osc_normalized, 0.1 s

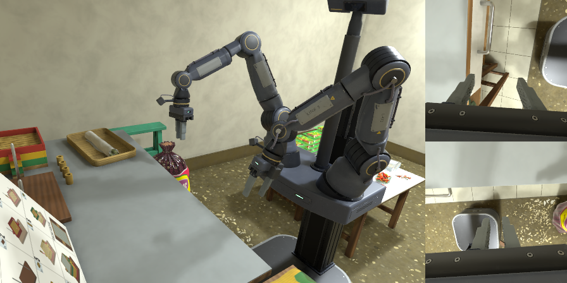R 455 -351 932, 6 15 -99, 2 -99 -14, 20. L 402 35 864, 31 -10 -95, -95 -1 -31, 70. Base. Camera 1041 605 1390, -57 -72 -39, -80 59 7

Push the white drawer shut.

[0.000, 0.000, 0.000, 0.000, 0.000, 0.000, 0.64, -0.019, 0.058, 0.046, -0.020, 0.023, -0.006, -0.27, 0.000, 0.000, 0.000]
